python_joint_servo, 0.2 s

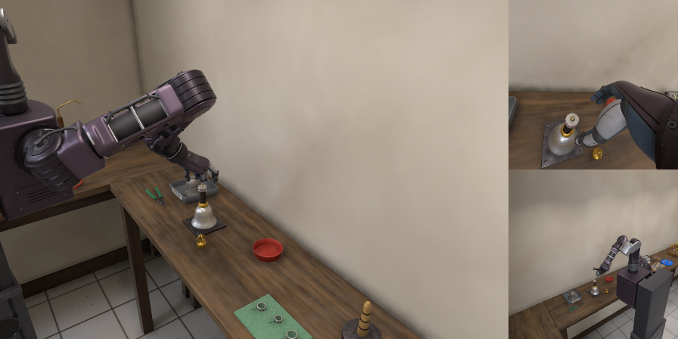R joints 117 23 -135 126 -126 74 -18, 478 -88 190, 23 21 -95, 71 -70 1, 65, tips 12 1 105, 20 78 106, 5 80 105, -8 34 55, -18 33 50. Torso joints 698. Base. Camera -146 -967 768, 62 64 -46, 72 -69 1
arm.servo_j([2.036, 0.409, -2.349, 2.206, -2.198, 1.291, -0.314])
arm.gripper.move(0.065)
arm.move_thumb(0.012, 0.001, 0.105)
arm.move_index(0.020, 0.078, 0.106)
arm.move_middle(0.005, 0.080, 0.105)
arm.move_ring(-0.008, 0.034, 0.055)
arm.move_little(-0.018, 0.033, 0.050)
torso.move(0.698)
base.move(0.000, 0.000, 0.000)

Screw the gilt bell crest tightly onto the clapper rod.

arm.servo_j([2.026, 0.444, -2.418, 2.257, -2.280, 1.258, -0.403])
arm.gripper.move(0.047)
arm.move_thumb(0.012, 0.010, 0.104)
arm.move_index(0.020, 0.068, 0.105)
arm.move_middle(0.005, 0.069, 0.105)
